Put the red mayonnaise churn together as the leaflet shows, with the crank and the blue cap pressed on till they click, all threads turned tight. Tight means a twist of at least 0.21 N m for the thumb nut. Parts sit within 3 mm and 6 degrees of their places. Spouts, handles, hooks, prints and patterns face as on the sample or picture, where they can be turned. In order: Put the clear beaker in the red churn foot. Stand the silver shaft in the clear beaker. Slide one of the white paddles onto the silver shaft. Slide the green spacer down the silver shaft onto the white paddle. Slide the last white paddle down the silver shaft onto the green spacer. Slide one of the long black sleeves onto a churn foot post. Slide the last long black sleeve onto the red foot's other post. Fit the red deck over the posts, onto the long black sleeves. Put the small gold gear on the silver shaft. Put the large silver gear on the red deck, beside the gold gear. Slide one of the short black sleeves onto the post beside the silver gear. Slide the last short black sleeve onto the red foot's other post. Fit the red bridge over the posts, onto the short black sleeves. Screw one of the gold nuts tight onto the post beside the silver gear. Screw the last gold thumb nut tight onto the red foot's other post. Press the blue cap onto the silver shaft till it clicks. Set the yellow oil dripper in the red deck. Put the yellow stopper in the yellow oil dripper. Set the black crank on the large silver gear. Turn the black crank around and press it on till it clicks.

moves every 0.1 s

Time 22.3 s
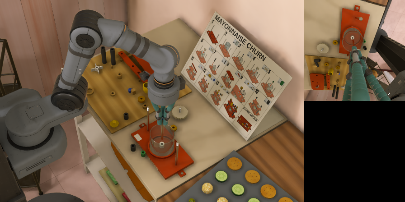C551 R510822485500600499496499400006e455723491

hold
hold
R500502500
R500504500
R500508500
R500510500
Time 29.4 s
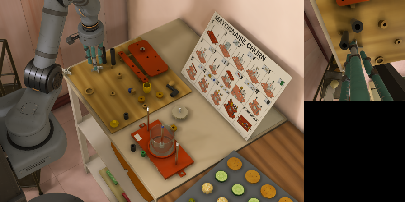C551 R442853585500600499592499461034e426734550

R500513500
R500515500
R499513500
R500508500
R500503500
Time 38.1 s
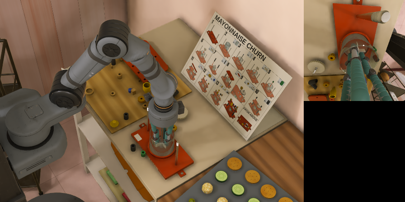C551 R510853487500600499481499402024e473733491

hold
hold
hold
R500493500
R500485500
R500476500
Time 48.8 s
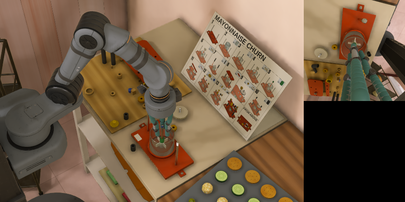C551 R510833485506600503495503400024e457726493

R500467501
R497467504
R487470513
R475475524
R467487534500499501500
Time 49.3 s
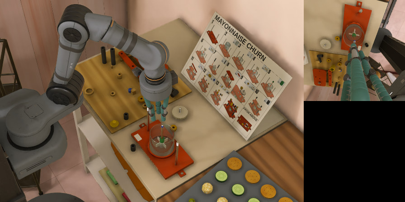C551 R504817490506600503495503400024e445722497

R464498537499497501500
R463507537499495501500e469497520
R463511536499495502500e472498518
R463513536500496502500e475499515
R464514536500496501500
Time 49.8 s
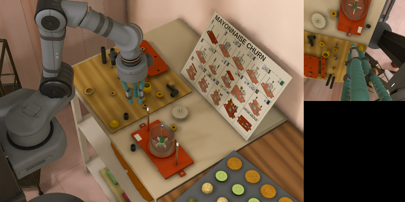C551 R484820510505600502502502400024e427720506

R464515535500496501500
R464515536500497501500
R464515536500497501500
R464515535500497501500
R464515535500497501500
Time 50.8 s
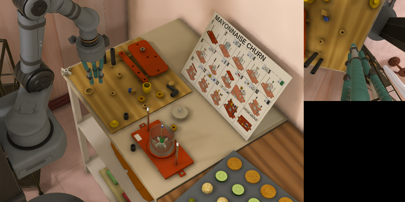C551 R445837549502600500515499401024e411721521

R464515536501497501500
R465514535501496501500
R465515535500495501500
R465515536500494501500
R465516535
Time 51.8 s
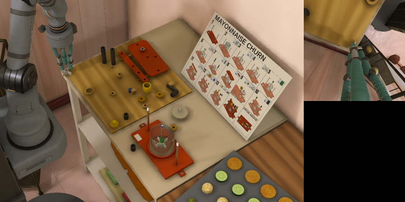C551 R412852581501600499525499403024e400731547

R497503504
hold
hold
hold
hold
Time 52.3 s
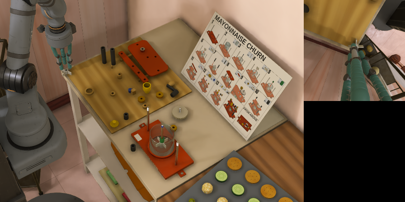C551 R411853582500600500525500403024e400732548

R500504499500500500522
R500508499
R500512500
R500515500
R501512500
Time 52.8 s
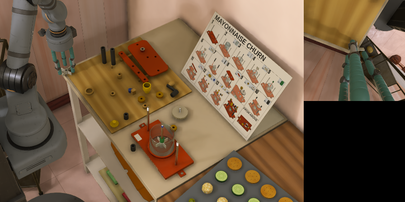C551 R411859582500600499525499403046e400734551

R501508500
hold
hold
hold
R499500500501499500472
hold
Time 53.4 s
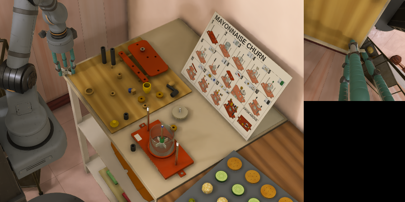C551 R411860582500600500525500403045e401735552

R500500500500500501500
hold
hold
hold
hold
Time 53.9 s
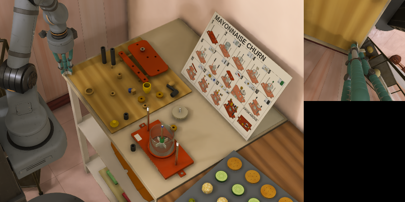C551 R411860582500600500525500403020e401735552

hold
hold
hold
R500493500500500500494
R501486499
R510478491
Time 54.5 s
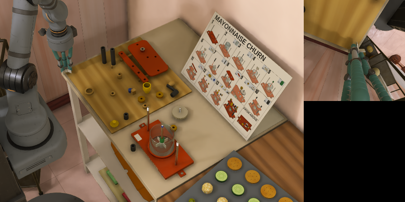C551 R412856581500600500526500403020e401734550

R520474480
R529474472500501500505
R534477467499502500500
R536481465499505500500
R537483464499508500500
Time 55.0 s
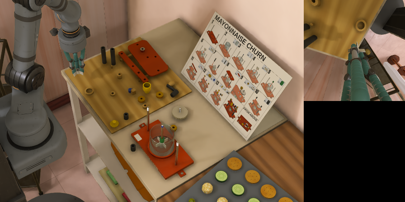C551 R428843565500600501520501402020e407725534

R538484463499508500500e509493475
R538484463498507500500e508495477
R538484464498506499500e510495479
R539485464499505499500
R539485463499505500500
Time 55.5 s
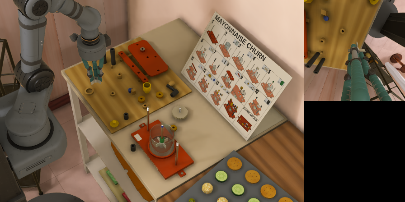C551 R449834546500600501509501400020e412721520

R537485463499505500500
R538485464499505500500
R538486464499505500500
R538486463499505500500
R538485463499505499500
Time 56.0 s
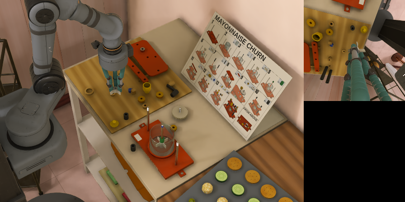C551 R469826526500600501499501400020e421720512

R538484464499505499500
R538485464499505500500
R538486464500505500500
R538487464500506500500
R538488463499508499500
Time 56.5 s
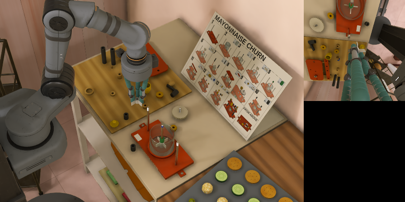C551 R490818506499600500489500401020e434721505

R538490464499509499500
R538494464500506500500
R537499465
R530507471500501499500
R520514480
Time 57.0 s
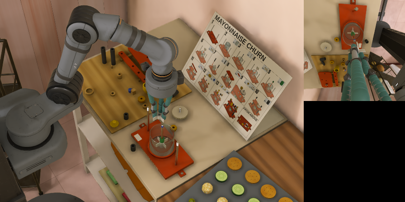C551 R508818489499600500481500402020e452724496

R510514491
R504511497
R501506500
hold
hold
hold
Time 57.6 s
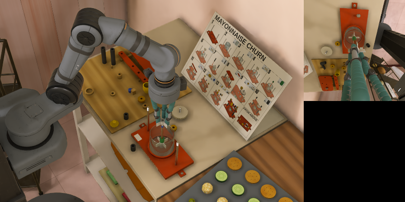C551 R510822487500600500481500402020e456725495

hold
R500502500
R499504499
R499505500499500501500
R500505500
R501506501500500500500
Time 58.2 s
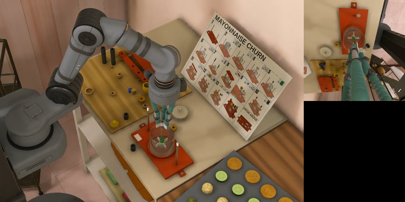C551 R510824487499600499481499402020e457726495

R500505500
R499503500
R500501500
hold
hold
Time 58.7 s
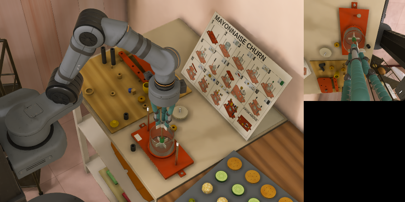C551 R510826487500600500481500402020e457726495

R500505500
R500511500
R500520500
R500525499
R500527499
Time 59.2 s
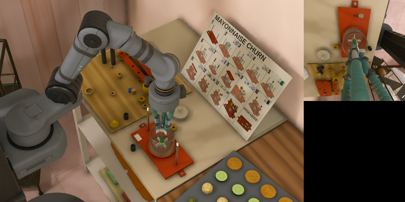C551 R510833487499600500481499402020e461728495

R500526499
R501521500
R500515500
R500510500
R500506500
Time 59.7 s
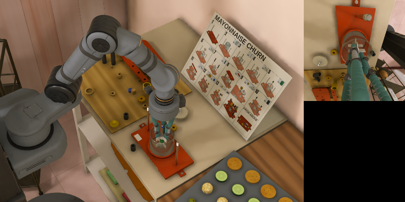C551 R510844487500600500481500402020e466731494

hold
hold
hold
R500500500500499500510
R500500500500499500504
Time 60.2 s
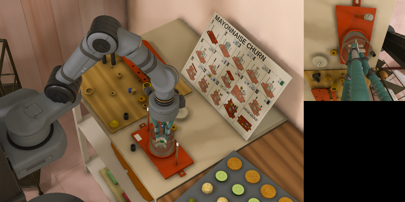C551 R510844487500600500482500402021e466731494

hold
hold
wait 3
R500494500500500500512
R500486500
R500477500
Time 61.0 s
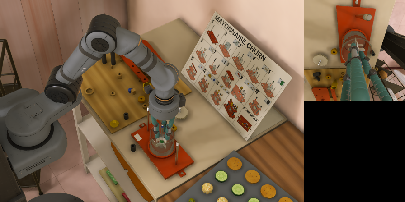C551 R510842487500600500482500402029e465730495

R500471500
R500467500
R499467500
R498467503
R495469510
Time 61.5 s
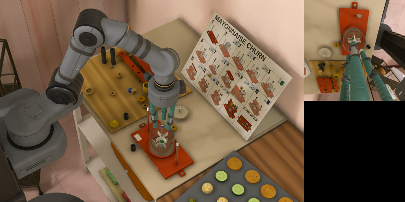C551 R510826487500600500482500402036e456725495

R487477524
R479488538e476496522
R475496546500502501500
R474501548500504500500
R475505547500505500500
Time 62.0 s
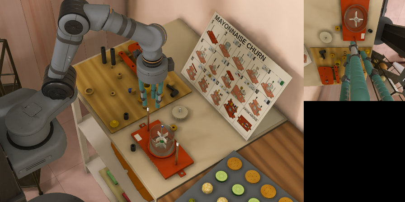C551 R499818507500600499479500402036e444723505

R475506546500505501500
R475507546500505501500
R474508547501504500500
R474508546501503500500
R474508545500503500500
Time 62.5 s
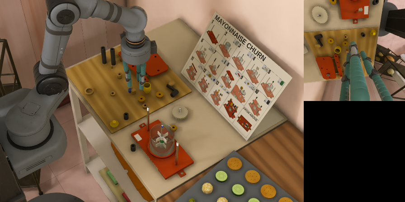C551 R485822532500600499471499404036e434723515

R475509547500503500500
R475508547501503500500
R475508546501504500500
R475508545501504500500
R475508546501503500500
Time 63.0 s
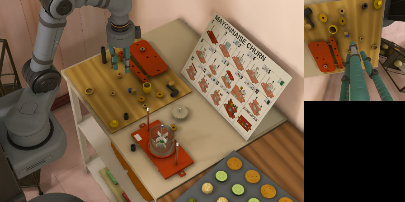C551 R471827557500600499465499406036e429725527

R475508547501504500500
R475508546501505500500
R475509546501505500500
R475509545501504500500
R477509543501503499500
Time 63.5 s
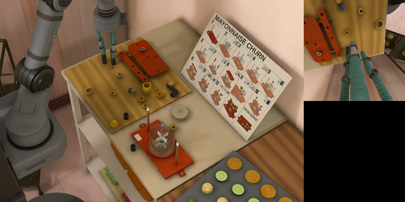C551 R458831582500600499457499410036e425730541

R481508536
R485508528
R490506519
R494505511
hold
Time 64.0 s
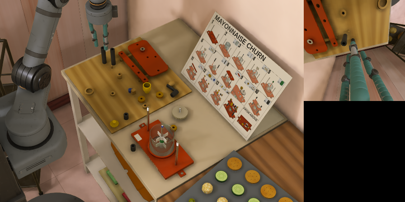C551 R450835595501600500456500410036e422735550

R500501501
hold
hold
hold
R500506499
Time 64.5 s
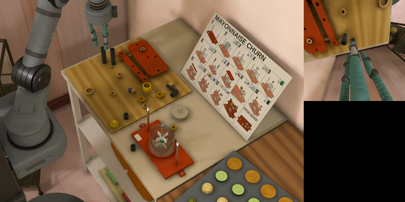C551 R450836596501600500456501410036e422735550

R500513499499500501500
R500521500
R501524501500500500500
R500520500
R499512500
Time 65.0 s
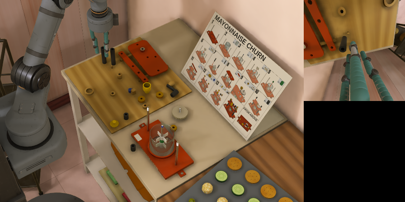C551 R450845596500600499456499410036e424739554

R499506500
R500502500
hold
hold
R500499500500500500477
hold
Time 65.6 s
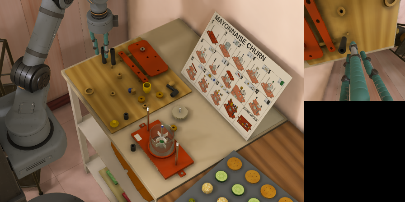C551 R450847595500600500456500410033e424739554

hold
hold
hold
hold
hold
hold
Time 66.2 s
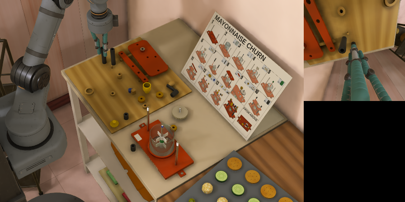C551 R450847596500600500456500410017e424739554

R500494500
R500485500
R501471500
R501460498
R504452493
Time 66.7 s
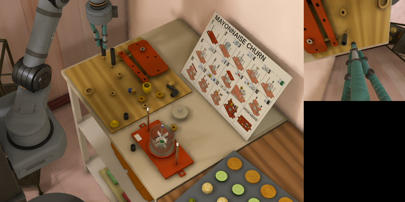C551 R450833595500600500456500410017e422735550

R507451487
R513456477e498486476
R519464467500498500500e500487473
R522475459499496501500
R525484454499494501500
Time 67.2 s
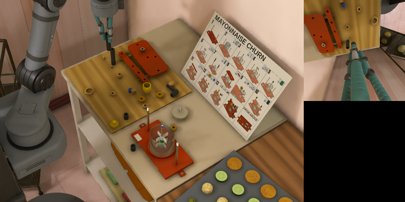C551 R459813579500600501460501408017e422727536

R527491452499494500500
R527494451499495500500
R527495451499496500500
R527495452499496500500
R527495451499495500500
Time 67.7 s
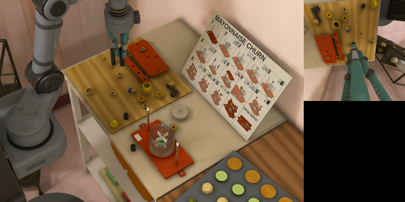C551 R474810553500600501468501405017e425723521

R526495452499495500500
R526495452499496500500
R527495452499496500500
R527494453499496500500
R526494453499496500500
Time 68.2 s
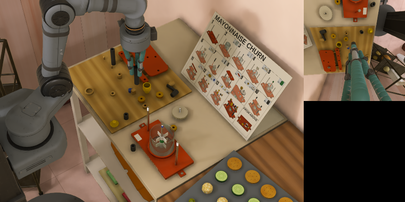C551 R488807527500600500476500403017e432721511

R526495453499496500500
R527495452499495500500
R527494452500495500500
R526494453500496500500
R526495453499496500500
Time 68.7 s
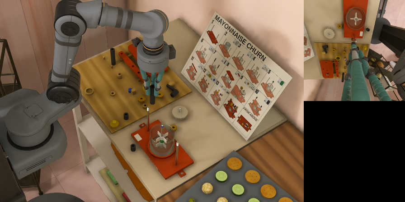C551 R502804502500600500484500401017e443722501

R526495453499495500500
R527495453499495500500
R526495452500495499500
R526498453500495499500
R524502456500495499500
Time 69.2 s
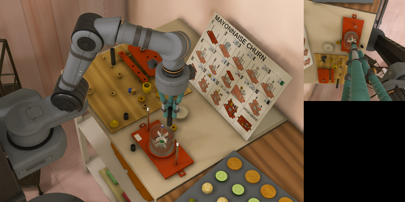C551 R516802476499600500494500400017e457724488

R520508464
R515513474
R509513485e511506496
R503511494
R500506500
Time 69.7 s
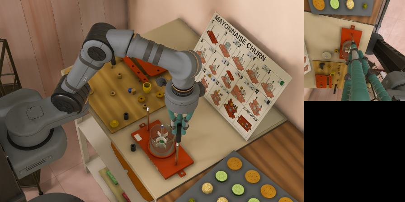C551 R522808466500600500495500400017e465727482

hold
hold
hold
hold
R500502500
R500504500
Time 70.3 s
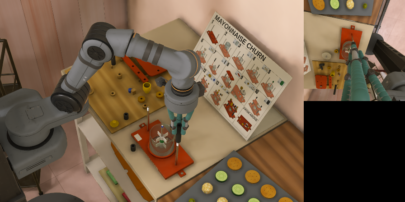C551 R522808466500600499495499400017e465727482

R500505500
R500505500
R500506500
R500506500
R500508501
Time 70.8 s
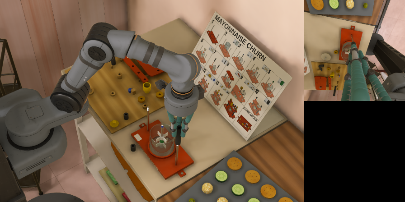C551 R522811466500600499495499400017e466728482

R500509501
R500509500
R500507499
R500504499
hold
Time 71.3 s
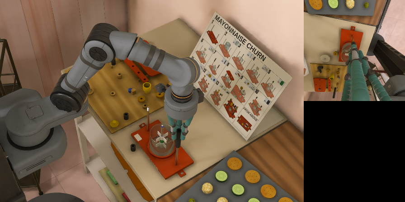C551 R522815466500600500495500400017e466728483

hold
hold
hold
R500505500
R500511500
R500519500
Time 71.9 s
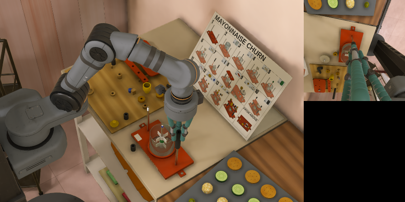C551 R522817466500600500495500400017e467729483

R500524500
R500527500
R500528500
R500528500
R500527500
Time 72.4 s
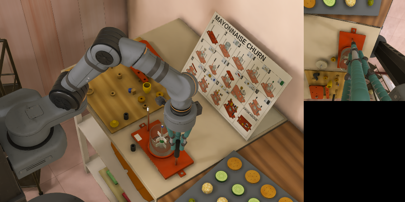C551 R522830466500600500495500400017e471732482

R500526500
R500525500
R500520500
R500514500
R499509500
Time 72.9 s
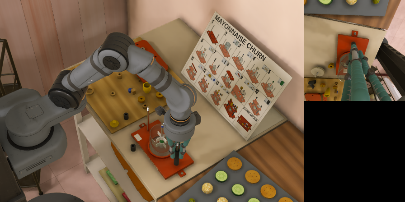C551 R522844467500600500496500400017e475736481

R500506500
hold
hold
hold
R500500500500500500515
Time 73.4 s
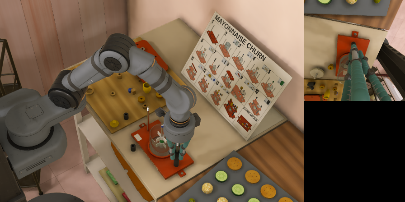C551 R522845467500600500495500400017e476737481

hold
hold
hold
hold
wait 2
R500494500500500500504
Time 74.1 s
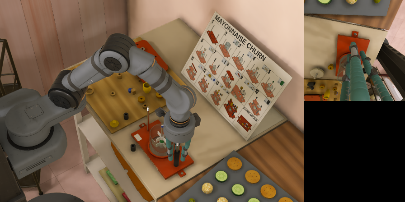C551 R522845467500600500495500400032e476737481

R500487500
R499477500
R499471500
R500468500
R501468500
